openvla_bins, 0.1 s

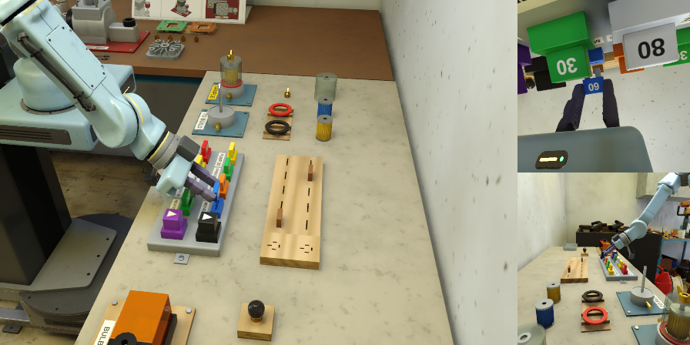R -85 20 867, 77 57 30, 13 -60 79, 27. Camera 620, 0 -79 -61

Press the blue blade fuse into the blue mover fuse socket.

128 128 128 128 128 128 0
